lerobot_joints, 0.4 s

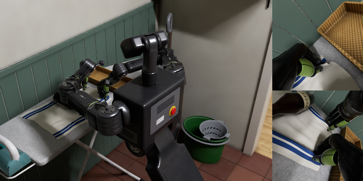R joints 75 48 -84 126 44 -77 70, 441 -125 895, 0 1 -100, 98 20 0, 0, tips 15 41 126, 21 57 126, 4 52 126, -12 47 122, -28 49 109. L joints 84 -6 -92 56 54 -66 64, 608 -116 895, 0 -1 -100, -99 13 0, 0, tips 14 -39 125, 22 -51 126, 4 -51 126, -13 -47 122, -28 -49 109. Torso joints 386. Base. Camera -701 903 1947, 55 -63 -55, -75 -66 0
{"right_j1.pos": 75.1, "right_j2.pos": 48.3, "right_j3.pos": -84.4, "right_j4.pos": 126.5, "right_j5.pos": 44.5, "right_j6.pos": -76.7, "right_j7.pos": 69.8, "right_grip.pos": 0, "right_thumb_x.pos": 15.1, "right_thumb_y.pos": 41.4, "right_thumb_z.pos": 125.7, "right_index_x.pos": 21.2, "right_index_y.pos": 57.4, "right_index_z.pos": 126.0, "right_middle_x.pos": 3.6, "right_middle_y.pos": 52.0, "right_middle_z.pos": 126.3, "right_ring_x.pos": -12.5, "right_ring_y.pos": 47.0, "right_ring_z.pos": 122.1, "right_little_x.pos": -27.9, "right_little_y.pos": 48.9, "right_little_z.pos": 109.2, "left_j1.pos": 84.5, "left_j2.pos": -6.3, "left_j3.pos": -91.9, "left_j4.pos": 55.8, "left_j5.pos": 53.6, "left_j6.pos": -66.0, "left_j7.pos": 63.6, "left_grip.pos": 0, "left_thumb_x.pos": 14.5, "left_thumb_y.pos": -38.7, "left_thumb_z.pos": 125.3, "left_index_x.pos": 22.1, "left_index_y.pos": -51.4, "left_index_z.pos": 126.0, "left_middle_x.pos": 3.7, "left_middle_y.pos": -51.1, "left_middle_z.pos": 125.8, "left_ring_x.pos": -12.8, "left_ring_y.pos": -47.2, "left_ring_z.pos": 121.6, "left_little_x.pos": -27.9, "left_little_y.pos": -49.4, "left_little_z.pos": 108.8, "t1.pos": 386.1, "forward.pos": 0.0, "left.pos": 0.0, "turn_left.pos": 0.0}

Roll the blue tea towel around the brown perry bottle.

{"right_j1.pos": 77.6, "right_j2.pos": 46.8, "right_j3.pos": -82.4, "right_j4.pos": 127.1, "right_j5.pos": 48.1, "right_j6.pos": -79.8, "right_j7.pos": 69.8, "right_grip.pos": 0, "right_thumb_x.pos": 16.4, "right_thumb_y.pos": 58.7, "right_thumb_z.pos": 119.2, "right_index_x.pos": 20.2, "right_index_y.pos": 46.4, "right_index_z.pos": 123.0, "right_middle_x.pos": 4.6, "right_middle_y.pos": 43.0, "right_middle_z.pos": 123.3, "right_ring_x.pos": -12.5, "right_ring_y.pos": 47.0, "right_ring_z.pos": 122.1, "right_little_x.pos": -27.8, "right_little_y.pos": 48.9, "right_little_z.pos": 109.2, "left_j1.pos": 86.5, "left_j2.pos": -4.4, "left_j3.pos": -90.4, "left_j4.pos": 58.9, "left_j5.pos": 54.8, "left_j6.pos": -68.6, "left_j7.pos": 63.0, "left_grip.pos": 0, "left_thumb_x.pos": 16.4, "left_thumb_y.pos": -55.1, "left_thumb_z.pos": 119.5, "left_index_x.pos": 20.6, "left_index_y.pos": -41.8, "left_index_z.pos": 122.1, "left_middle_x.pos": 4.1, "left_middle_y.pos": -45.8, "left_middle_z.pos": 123.0, "left_ring_x.pos": -12.6, "left_ring_y.pos": -47.0, "left_ring_z.pos": 121.1, "left_little_x.pos": -27.7, "left_little_y.pos": -49.2, "left_little_z.pos": 108.7, "t1.pos": 386.0, "forward.pos": 0.0, "left.pos": 0.1, "turn_left.pos": 0.0}
